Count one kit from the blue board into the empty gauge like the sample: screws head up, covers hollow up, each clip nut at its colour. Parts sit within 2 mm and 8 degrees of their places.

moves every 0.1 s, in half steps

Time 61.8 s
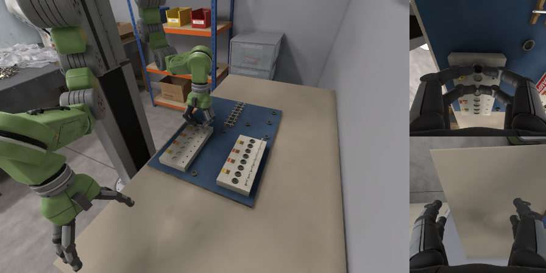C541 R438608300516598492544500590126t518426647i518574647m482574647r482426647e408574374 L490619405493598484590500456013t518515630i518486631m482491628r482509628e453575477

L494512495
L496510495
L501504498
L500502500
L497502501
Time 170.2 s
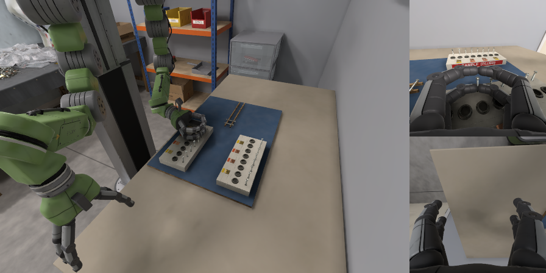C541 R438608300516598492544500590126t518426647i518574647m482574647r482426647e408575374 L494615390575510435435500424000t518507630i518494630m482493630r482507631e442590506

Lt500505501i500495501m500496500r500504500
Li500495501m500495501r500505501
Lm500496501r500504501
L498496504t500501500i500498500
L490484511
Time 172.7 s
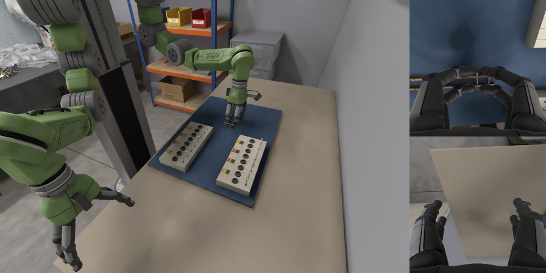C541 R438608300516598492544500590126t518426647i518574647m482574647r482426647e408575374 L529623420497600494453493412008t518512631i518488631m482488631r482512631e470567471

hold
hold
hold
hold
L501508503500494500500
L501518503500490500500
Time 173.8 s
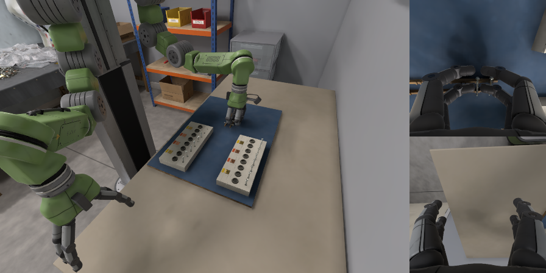C541 R438608300516598492544500590126t518426647i518574647m482574647r482426647e408575374 L530627420497600494456493410008t518512631i518488631m482488631r482512631e471568471

L499500502500498500500t500497500i500503500m500503500r500497500
Lt500495500i500505500m500505500r500495500
Lt500495500i500505500m500505500r500495500
Lt500496500i500505500m500505500r500494500
L498496504499500497500t500501499i500501499m500501499r500499499
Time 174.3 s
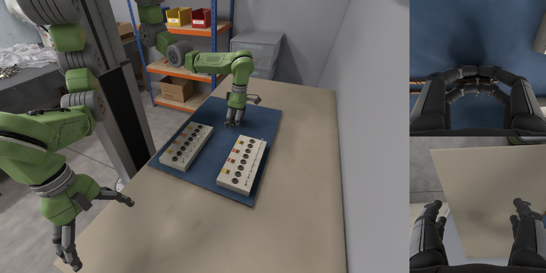C541 R438608300516598492544500590126t518426647i518574647m482574647r482426647e408575374 L530627420497600494457493410000t518507631i518492631m482492631r482508631e471568471

L498484504496502494500t500499499i500503498m500504498r500496498
L496470500495502488500t500498498i500505497m500505497r500495497
L491460495489504477500m500505497r500495497
L482460491485506468500t500499499i500502499m500503498r500497498
L470460485481506459500
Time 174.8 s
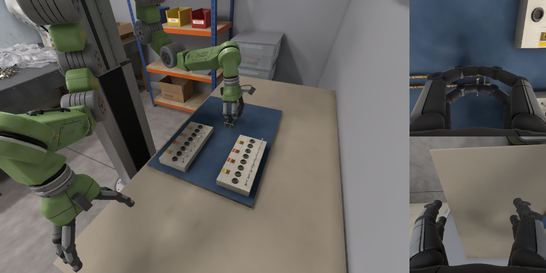C541 R438608300516598492544500590126t518426647i518574647m482574647r482426647e408575374 L528619418517597485453494412000t518507630i518494630m482493631r482507631e462571476

L460462477476508454500
L454470472473508452500
L453476469474508451500
L451482468472508450500
L450488470471508451500
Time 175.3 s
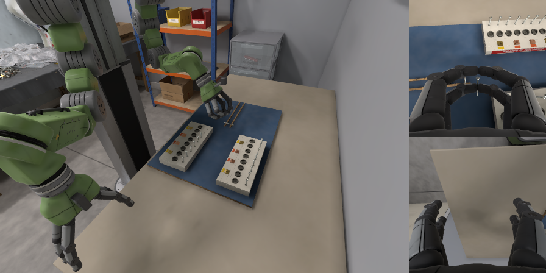C541 R438608300516598492544500590126t518426647i518574647m482574647r482426647e408575374 L518611410552578464445497416000t518507630i518494630m482493631r482507631e442579494

L449492472468508452500
L450494470468508452500
L447496471467510454500
L447498471467510454500
L453502474469510459500
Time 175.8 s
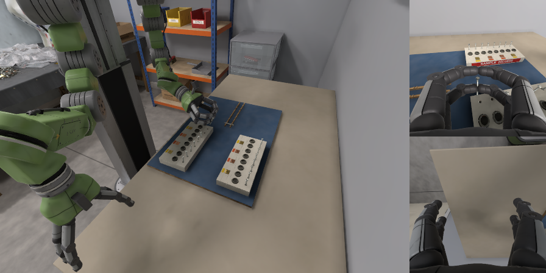C541 R438608300516598492544500590126t518426647i518574647m482574647r482426647e408575374 L505608401573537443439499421000t518507630i518494630m482493631r482507631e438584511

L458506476473508466500
L467512481480506474500
L476512485487504482500
L488508494493502492500
L496502500497502496500
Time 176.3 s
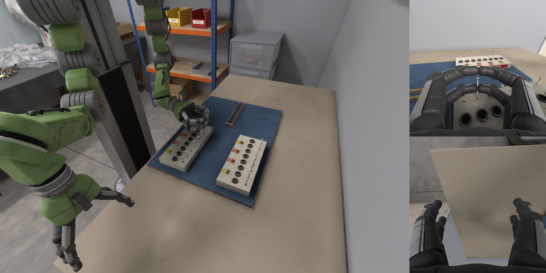C541 R438608300516598492544500590126t518426647i518574647m482574647r482426647e408575374 L498610396576511435435500424000t518507630i518494630m482493631r482507631e441588512

hold
hold
hold
L499508502
L497518501
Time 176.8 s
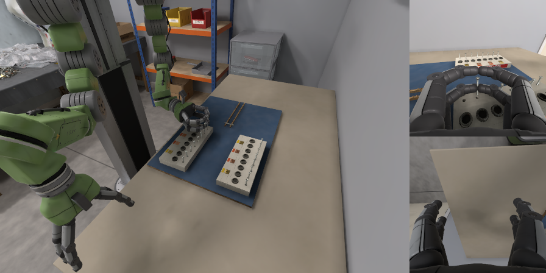C541 R438608300516598492544500590126t518426647i518574647m482574647r482426647e408575374 L497611396575510435435500424000t518507630i518494630m482493631r482507631e440589512

L496524503
L497524505
L497514505
hold
hold
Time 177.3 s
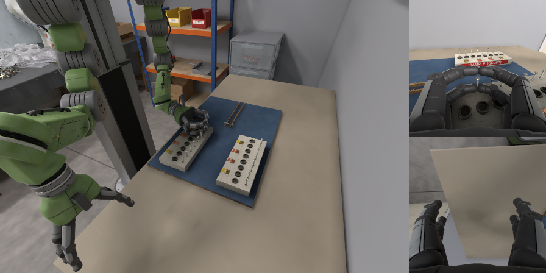C541 R438608300516598492544500590126t518426647i518574647m482574647r482426647e408575374 L497615396575510435435500424000t518507630i518494630m482493631r482507631e441589512

hold
hold
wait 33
Lt500499500i500501500m500502499r500498499
Lt500502500i500498500m500499499r500501499
Lt500504501i500495501m500496500r500504500
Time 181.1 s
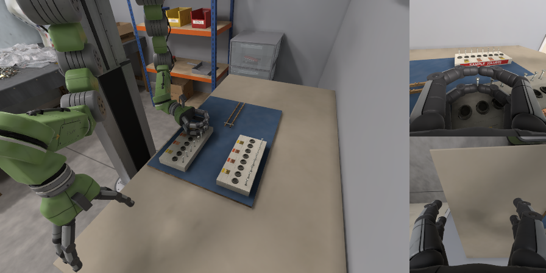C541 R438608300516598492544500590126t518426647i518574647m482574647r482426647e408575374 L497615396575510435435500424000t518508630i518494630m482493630r482507631e441589512

Lt500504500i500494500m500495500r500505500
hold
hold
Lt500501500
hold
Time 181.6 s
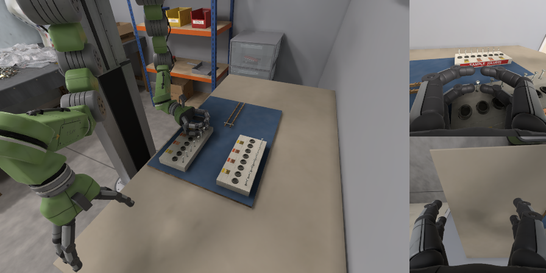C541 R438608300516598492544500590126t518426647i518574647m482574647r482426647e408575374 L497615396575510435435500424008t518512630i518488630m482488631r482512631e441589512

L491488509
L482472518
L494464521505498507500
L515464519515494519500
L536470518525492531500
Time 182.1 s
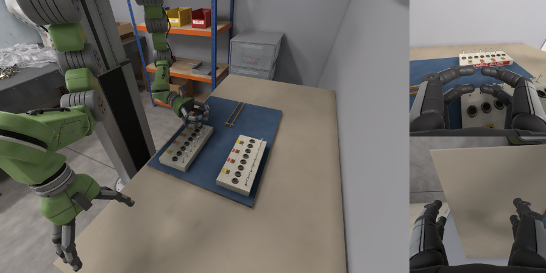C541 R438608300516598492544500590126t518426647i518574647m482574647r482426647e408575374 L498608400575523438437500423008t518512630i518488630m482488631r482512631e440586515

L548482520532490539500
L553492520535490545500
L553496520536490548500
L552500522535492549500
L552502522534492549500
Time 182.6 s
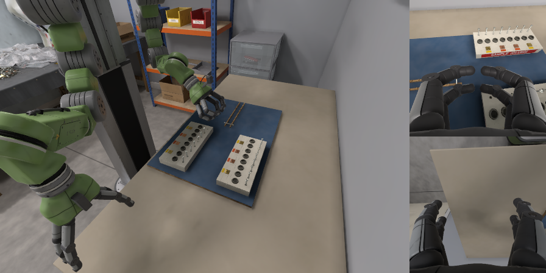C541 R438608300516598492544500590126t518426647i518574647m482574647r482426647e408575374 L512608406560569459444500417008t518512630i518488630m482488631r482512631e439581502

L552508522534490549500
L552514522533490550500
L549522523532490552500
L546530524530490551500
L536534521527490548500
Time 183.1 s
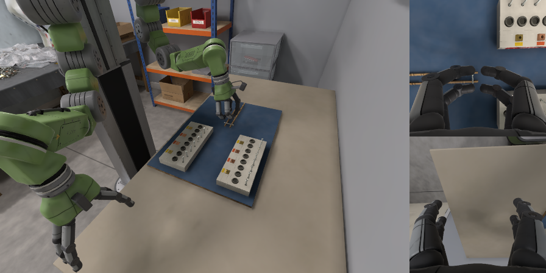C541 R438608300516598492544500590126t518426647i518574647m482574647r482426647e408575374 L525615413523596487452500412008t518512630i518488630m482488631r482512631e456573478

L524538515523492543500
L513538509518494534500
L505534507513494522500
L500522504507496513500
L498508504
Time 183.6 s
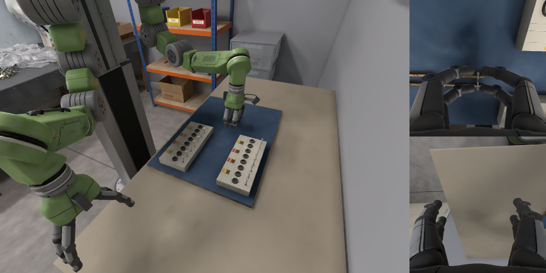C541 R438608300516598492544500590126t518426647i518574647m482574647r482426647e408575374 L527623414500600500456500410008t518512630i518488630m482488631r482512631e470566467

hold
hold
L499508502
L500518500
L500520500
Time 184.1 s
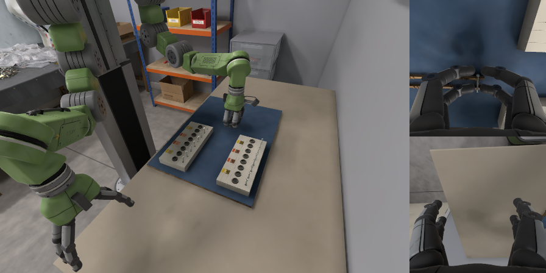C541 R438608300516598492544500590126t518426647i518574647m482574647r482426647e408575374 L527626414500600500456500410008t518512630i518488630m482488631r482512631e470567467

L499514502
L498508504
hold
hold
hold
Lt500495500i500505500m500505500r500495500
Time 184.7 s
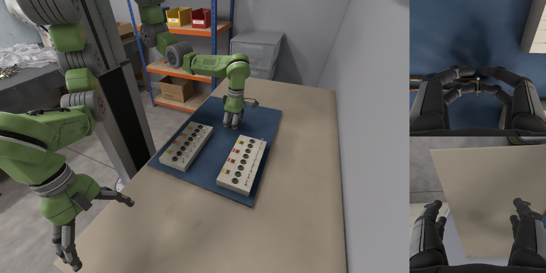C541 R438608300516598492544500590126t518426647i518574647m482574647r482426647e408575374 L527627414500600500456500410008t518512630i518488630m482488631r482512631e470568467

hold
Lm500505500r500495500
Lt500496500i500505500m500505500r500495500
L499492502499500497500i500504500m500504500
L497478501496502491500t500500499i500502498m500503498r500497498
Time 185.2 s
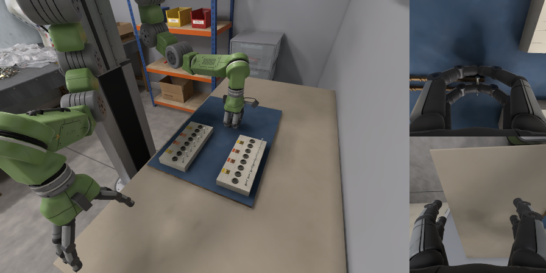C541 R438608300516598492544500590126t518426647i518574647m482574647r482426647e408575374 L527627414501600500456500410000t518506631i518493631m482493631r482507632e470568467

L495470502491504482500i500502498
L490466502485506472500
L483464498481506463500
L476462494477508457500t500499499i500503498m500504497r500496497
L471464492474510453500t500498499m500505497r500495497
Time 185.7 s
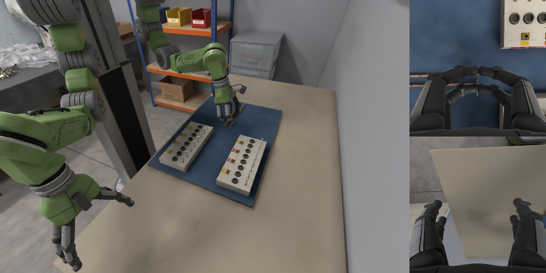C541 R438608300516598492544500590126t518426647i518574647m482574647r482426647e408575374 L524617413528595485451500413000t518507630i518494630m482493631r482507631e456574478

L465468489473510452500i500503498
L460476486470510453500t500499500i500501499m500503498r500497498
L458482485468510452500
L457488487468510452500
L454492488466510453500
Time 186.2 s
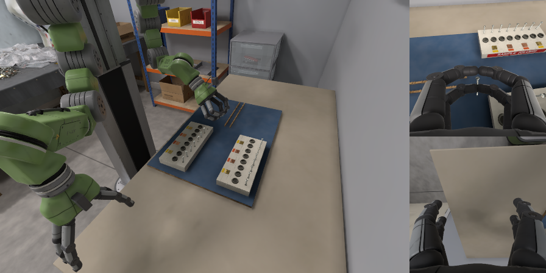C541 R438608300516598492544500590126t518426647i518574647m482574647r482426647e408575374 L514610408564563456443501418000t518507630i518494629m482493630r482507630e439581500

L456494489465510455500
L454496488465510455500
L457500487468510457500
L462504487470510462500
L467508490475508469500
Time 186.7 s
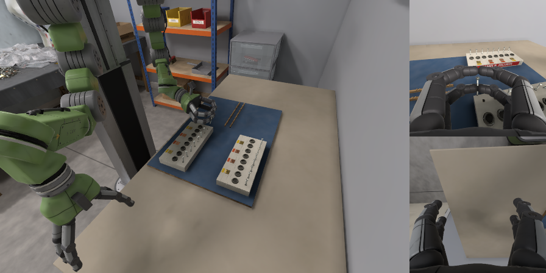C541 R438608300516598492544500590126t518426647i518574647m482574647r482426647e408575374 L504608404576521438437500423000t518507630i518494629m482493630r482507630e436585516

L474514494481506479500
L482512495488504487500
hold
hold
hold
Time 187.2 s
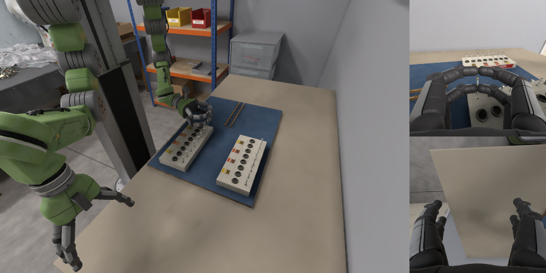C541 R438608300516598492544500590126t518426647i518574647m482574647r482426647e408575374 L501609403576510435435500424000t518507630i518494629m482493630r482507630e438588517

L500510500
L498520499
L496524503
L495522504
L495514504
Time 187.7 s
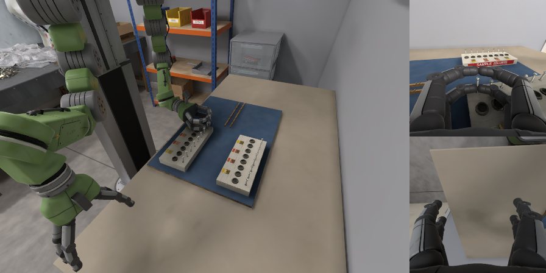C541 R438608300516598492544500590126t518426647i518574647m482574647r482426647e408575374 L500615402576510435435500424000t518507630i518494629m482492630r482507630e438588516

L498504504
hold
hold
Lt500500499m500503499r500498499
Lt500504500i500497500m500498499r500502499
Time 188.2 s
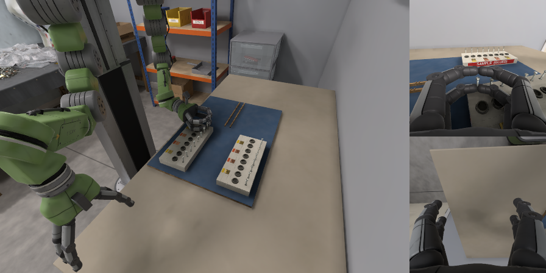C541 R438608300516598492544500590126t518426647i518574647m482574647r482426647e408575374 L500615403576510435435500424000t518507630i518494629m482492630r482507630e438589516

Lt500510501i500489501m500491500r500510500
Lt500514501i500484501m500485500r500515500
Lt500512501i500486501r500514501
L499500502
hold
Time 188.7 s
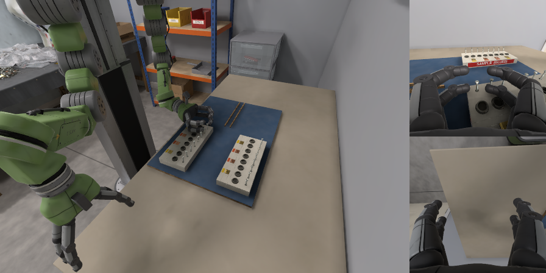C541 R438608300516598492544500590126t518426647i518574647m482574647r482426647e408575374 L500615403576510435435500424029t518522631i518478630m482478630r482522631e438589516

hold
Lm500499500
hold
L498496504
L490486511
L482470518
L484448514
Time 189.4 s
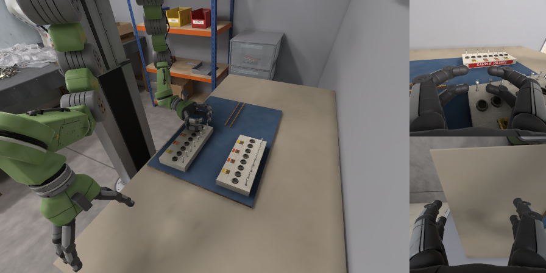C541 R438608300516598492544500590126t518426647i518574647m482574647r482426647e408575374 L499613404576511435435500424030t518523631i518477631m482477631r482523631e439587519

L490426511
L485416524
L475418545
L460440569
L452466585e551464585
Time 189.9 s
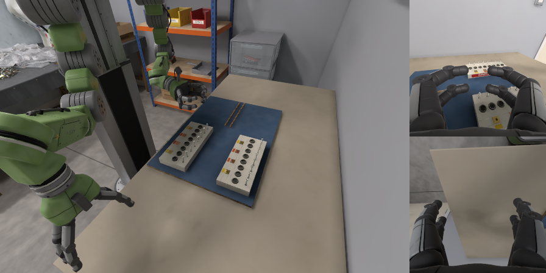C541 R438608300516598492544500590126t518426647i518574647m482574647r482426647e408575374 L492593414575511435435500424030t518523631i518477631m482477631r482523631e441580531

Re499494502 L452484585e575470574
Re498490504 L459494576e596478549
L471504557
L480512539
L488510519
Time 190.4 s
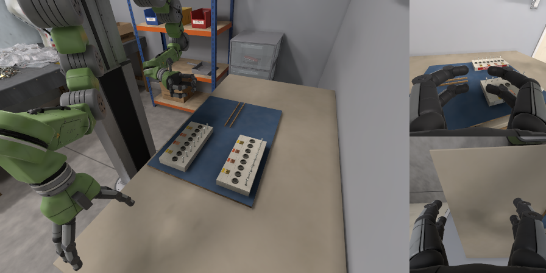C541 R438608300516598492544500590126t518426647i518574647m482574647r482426647e408574374 L482592431575511435435500424030t518523631i518477631m482477631r482523631e463573543

hold
hold
hold
hold
hold
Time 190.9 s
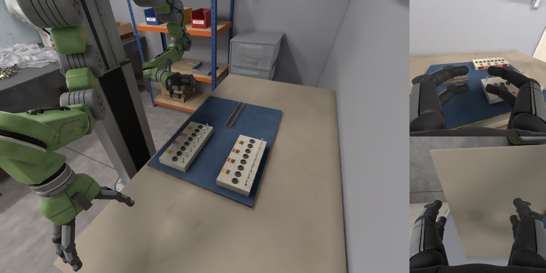C541 R438608300516598492544500590126t518426647i518574647m482574647r482426647e408574374 L482592432576510435435500424030t518523631i518477631m482477631r482523631e465573542

hold
hold
hold
hold
hold
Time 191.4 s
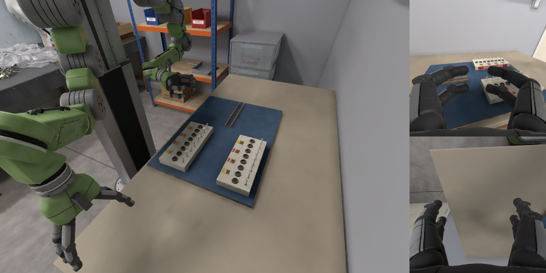C541 R438608300516598492544500590126t518426647i518574647m482574647r482426647e408574374 L482593432576510435435500424030t518523631i518477631m482477631r482523631e465573542

hold
hold
hold
hold
hold
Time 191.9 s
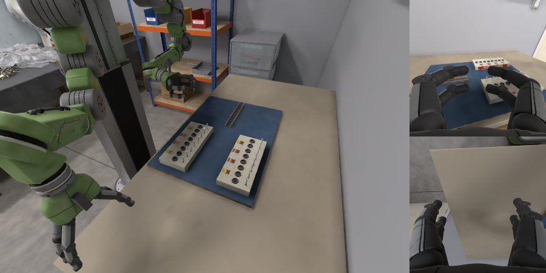C541 R438608300516598492544500590126t518426647i518574647m482574647r482426647e408574374 L482593432576510435435500424030t518523631i518477631m482477631r482523631e465573542

done
